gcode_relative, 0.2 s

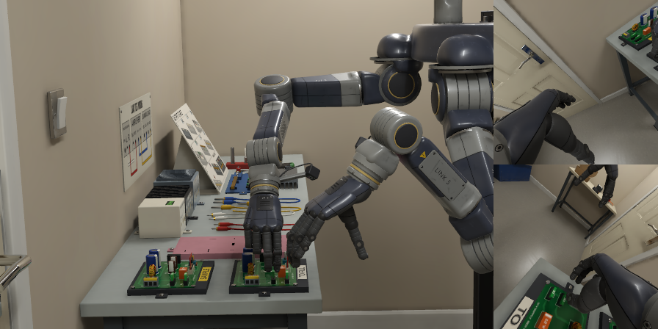R 452 139 863, 0 0 -100, 18 98 0, 24, tips 15 27 124, 23 66 126, 6 66 125, -10 40 66, -21 39 60. L 401 431 956, 0 0 -100, -100 0 0, 96, tips 15 12 123, 21 -106 124, 4 -106 125, -13 -107 122, -28 -104 102. Base. Camera 692 1740 1339, -12 -98 -17, -99 13 -3

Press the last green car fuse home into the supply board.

T1 G91 G1 X-0.1 Y0.4 Z-2.9 A-0.1 B0.2 C0.1 S23.9
